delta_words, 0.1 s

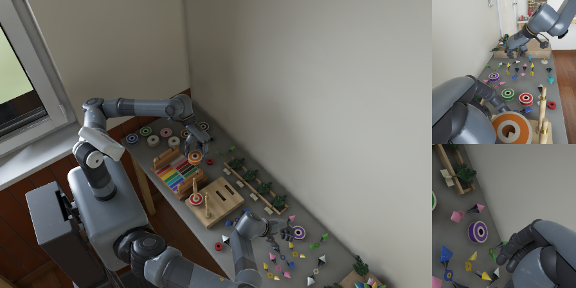R 237 1331 586, 36 86 -35, 67 2 74, 31, tips 17 23 124, 26 70 125, 6 71 125, -15 70 121. L -88 1216 905, -17 88 -45, -93 0 36, 36, tips 18 -9 124, 26 -78 125, 6 -45 64, -14 -43 56. Camera 1479, 0 78 62, 100 1 0

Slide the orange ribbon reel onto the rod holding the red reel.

R right 0 open 1t500500500i500500500m500500500r500500500 L left 1 up 14 near 36 tipnear 1 cw 9 close 15t502479498i499519496m500500500r500500500
